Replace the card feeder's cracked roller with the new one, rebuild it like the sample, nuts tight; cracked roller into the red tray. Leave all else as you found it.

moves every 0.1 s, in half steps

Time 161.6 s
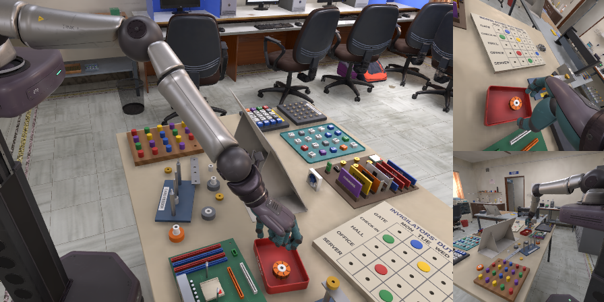C534 R534655385501600500594499465058t515510624i524583625m507583625r490540566l479540559e452551435

R405472571499470502500e498398544
R398474577499468502500e492424566
R399472581499466502500e487442579
R400474584500466500500e483456585
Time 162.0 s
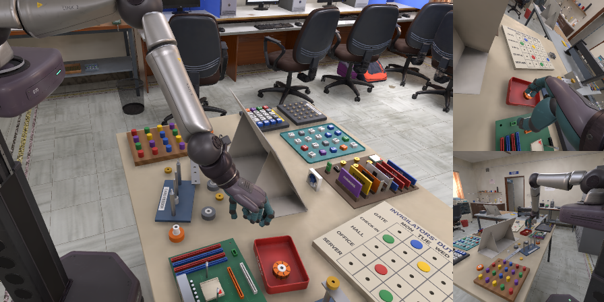C534 R518650399500600500598500482058t515510624i524583625m507583625r490540566l479540559e452535445

R403474587500466500500
R408480591500468500500
R412484597500468500500
R419486602500468500500e470478580
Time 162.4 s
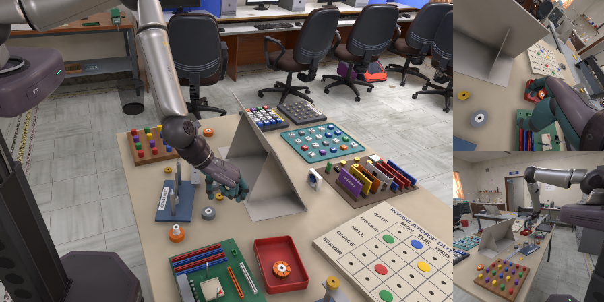C534 R502647415501600500600499502058t515510624i524583625m507583625r490540566l479540559e448529459

R424490606499468502500e466480579
R430490611499468502500e462482578
R437494615502468501500e461486575
R446496621502468501500e458486572
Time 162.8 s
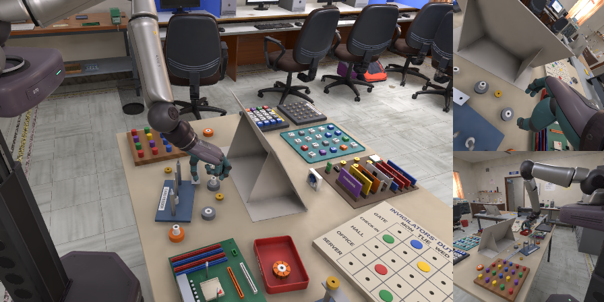C534 R491646435500600500598500520058t515510624i524583625m507583625r490540566l479540559e441526473

R455498624502470501500e454484570
R463500625500470500500e454486564
R469500627500470500500e454490560
R473502627500470500500e453490557
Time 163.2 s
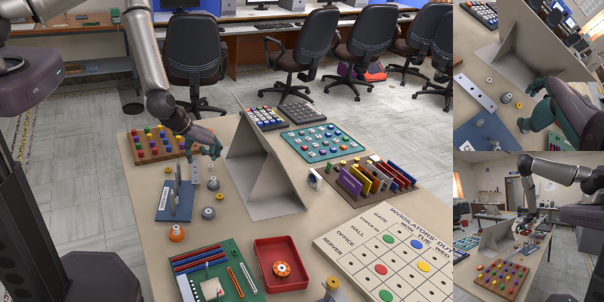C534 R485646457500600499593500538058t515510624i524583625m507583625r490540566l479540559e433524485

R477502628502470501500e452490554
R479504629502470501500
R479504629502470501500
R479506629500470500500e460496538
